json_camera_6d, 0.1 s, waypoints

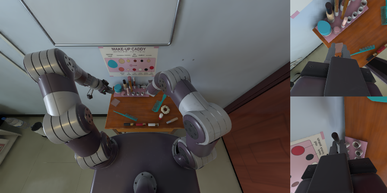R 55 -96 856, 5 -26 96, 8 96 26, 12. L -246 -43 770, 34 22 91, 65 65 -40, 24. Base. Head 0 57. Camera 1551, 0 -54 -84
{"right": {"position": [0.055, -0.096, 0.856], "rotation": [0.995, -0.065, -0.073, 0.082, 0.963, 0.259], "gripper": 0.012}, "left": {"position": [-0.246, -0.043, 0.770], "rotation": [0.678, -0.731, -0.076, 0.650, 0.645, -0.401], "gripper": 0.024}, "base": [0.000, 0.000, 0.000], "head": [0.001, 0.998]}

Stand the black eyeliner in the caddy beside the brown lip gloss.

{"right": {"position": [0.030, -0.098, 0.845], "rotation": [0.760, -0.649, -0.027, 0.627, 0.722, 0.292], "gripper": 0.000}, "left": {"position": [-0.247, -0.043, 0.769], "rotation": [0.679, -0.731, -0.076, 0.650, 0.646, -0.400], "gripper": 0.024}, "base": [0.000, 0.000, 0.000], "head": [0.003, 0.997]}
